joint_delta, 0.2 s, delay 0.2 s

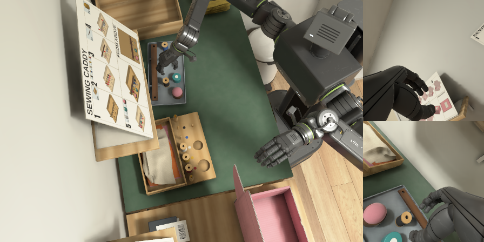R joints 114 75 -114 119 -116 65 -121, 505 -331 114, 0 1 -100, 99 -16 0, 42, tips 13 12 105, 20 67 106, 6 67 105, -9 34 56, -18 33 50. L joints 147 66 -101 127 46 -68 72, 492 240 491, 84 4 -54, -54 -3 -84, 26, tips 13 -20 104, 18 -59 105, 4 -59 105, -11 -60 102, -23 -61 92. Torso joints 613. Base. Camera 776 379 1458, -14 -33 -93, -87 49 -4

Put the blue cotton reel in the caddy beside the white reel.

R501636516485514496376501t500500500i500500500m500500500r500500500l500500500 L500499500500500499500499t500500500i500500500m500500500r500501499l500500500 B500500500
